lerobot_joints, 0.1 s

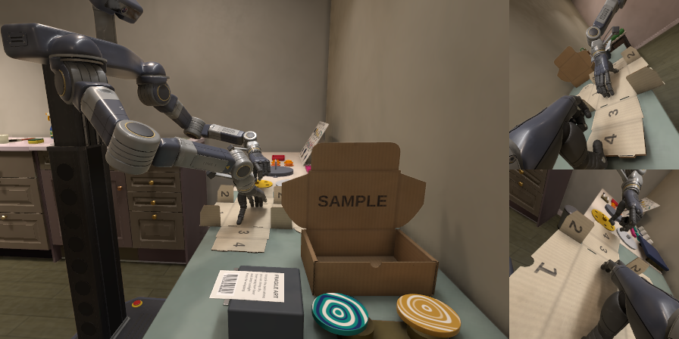R joints 32 61 -99 72 93 -44 -50, 489 -28 -3, 1 1 -100, 17 99 1, 96, tips 16 -37 106, 21 130 107, 4 133 107, -13 131 104, -30 124 85. L joints 67 58 -93 73 117 -57 -82, 503 213 55, 13 -30 -94, -35 88 -33, 28, tips 17 -18 106, 16 -78 107, 6 -44 75, -10 -40 66, -21 -40 59. Torso joints 605. Base. Camera 615 -932 357, -11 97 -21, 99 11 -1
{"right_j1.pos": 31.8, "right_j2.pos": 60.5, "right_j3.pos": -99.1, "right_j4.pos": 71.5, "right_j5.pos": 92.6, "right_j6.pos": -44.3, "right_j7.pos": -49.9, "right_grip.pos": 100, "right_thumb_x.pos": 15.5, "right_thumb_y.pos": -36.9, "right_thumb_z.pos": 106.1, "right_index_x.pos": 20.8, "right_index_y.pos": 129.6, "right_index_z.pos": 107.0, "right_middle_x.pos": 4.2, "right_middle_y.pos": 132.8, "right_middle_z.pos": 107.1, "right_ring_x.pos": -12.5, "right_ring_y.pos": 130.6, "right_ring_z.pos": 104.2, "right_little_x.pos": -30.4, "right_little_y.pos": 124.0, "right_little_z.pos": 84.7, "left_j1.pos": 66.6, "left_j2.pos": 57.7, "left_j3.pos": -93.5, "left_j4.pos": 72.7, "left_j5.pos": 117.0, "left_j6.pos": -56.5, "left_j7.pos": -82.1, "left_grip.pos": 29, "left_thumb_x.pos": 16.8, "left_thumb_y.pos": -18.3, "left_thumb_z.pos": 106.0, "left_index_x.pos": 15.9, "left_index_y.pos": -78.0, "left_index_z.pos": 107.0, "left_middle_x.pos": 6.2, "left_middle_y.pos": -43.7, "left_middle_z.pos": 74.6, "left_ring_x.pos": -10.0, "left_ring_y.pos": -40.0, "left_ring_z.pos": 65.7, "left_little_x.pos": -21.1, "left_little_y.pos": -39.5, "left_little_z.pos": 59.0, "t1.pos": 604.8, "forward.pos": 0.0, "left.pos": 0.0, "turn_left.pos": 0.0}

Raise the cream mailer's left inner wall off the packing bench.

{"right_j1.pos": 31.1, "right_j2.pos": 60.3, "right_j3.pos": -99.5, "right_j4.pos": 70.2, "right_j5.pos": 92.4, "right_j6.pos": -44.6, "right_j7.pos": -50.0, "right_grip.pos": 100, "right_thumb_x.pos": 14.4, "right_thumb_y.pos": -34.0, "right_thumb_z.pos": 108.4, "right_index_x.pos": 20.4, "right_index_y.pos": 129.9, "right_index_z.pos": 107.7, "right_middle_x.pos": 3.2, "right_middle_y.pos": 123.3, "right_middle_z.pos": 113.1, "right_ring_x.pos": -12.6, "right_ring_y.pos": 130.7, "right_ring_z.pos": 104.1, "right_little_x.pos": -30.6, "right_little_y.pos": 125.4, "right_little_z.pos": 83.6, "left_j1.pos": 66.4, "left_j2.pos": 54.1, "left_j3.pos": -91.7, "left_j4.pos": 64.8, "left_j5.pos": 120.9, "left_j6.pos": -60.3, "left_j7.pos": -91.5, "left_grip.pos": 31, "left_thumb_x.pos": 16.3, "left_thumb_y.pos": -16.5, "left_thumb_z.pos": 106.7, "left_index_x.pos": 15.3, "left_index_y.pos": -78.1, "left_index_z.pos": 107.0, "left_middle_x.pos": 5.5, "left_middle_y.pos": -43.7, "left_middle_z.pos": 74.1, "left_ring_x.pos": -10.0, "left_ring_y.pos": -40.1, "left_ring_z.pos": 65.5, "left_little_x.pos": -20.8, "left_little_y.pos": -39.5, "left_little_z.pos": 59.0, "t1.pos": 603.2, "forward.pos": -0.1, "left.pos": 0.2, "turn_left.pos": 0.0}
